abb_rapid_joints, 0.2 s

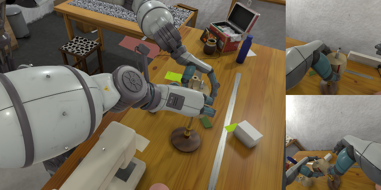R joints 122 59 -122 119 35 -28 131, 707 -127 1166, 20 73 -65, 97 -26 0, 64, tips 21 16 153, 30 100 154, 6 100 154. L joints 75 42 -74 109 33 -55 103, 749 5 1055, 18 -61 -77, -96 -27 -1, 73, tips 22 -9 154, 30 -101 155, 6 -104 155. Torso joints 544. Base. Camera 657 -584 1602, -14 70 -70, 97 23 3
T_ROB_R: MoveAbsJ [121.6,58.9,-121.9,118.9,34.9,-27.7,130.5], vmax, fine, tool0;
T_ROB_R: g_MoveTo 64.0;
T_ROB_R: Set_thumb [21.2,16.0,153.3];
T_ROB_R: Set_index [29.6,100.3,154.4];
T_ROB_R: Set_middle [5.8,100.5,154.4];
T_ROB_L: MoveAbsJ [75.2,41.8,-73.7,108.7,33.0,-55.1,103.4], vmax, fine, tool0;
T_ROB_L: g_MoveTo 72.8;
T_ROB_L: Set_thumb [22.1,-9.3,153.5];
T_ROB_L: Set_index [30.1,-101.1,154.8];
T_ROB_L: Set_middle [5.9,-104.0,154.6];
Set_torso [544.5];
Set_base [0.0,0.0,0.0];

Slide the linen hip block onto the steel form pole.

T_ROB_R: MoveAbsJ [121.7,58.9,-121.9,118.9,35.0,-27.6,130.5], vmax, fine, tool0;
T_ROB_R: g_MoveTo 64.2;
T_ROB_R: Set_thumb [21.3,15.8,153.3];
T_ROB_R: Set_index [29.6,100.5,154.4];
T_ROB_L: MoveAbsJ [71.8,41.1,-74.8,106.4,28.6,-51.8,104.7], vmax, fine, tool0;
T_ROB_L: g_MoveTo 57.8;
T_ROB_L: Set_thumb [23.8,-29.7,152.4];
T_ROB_L: Set_index [29.8,-87.1,153.6];
T_ROB_L: Set_middle [5.9,-99.6,154.4];
Set_base [0.2,0.0,0.0];
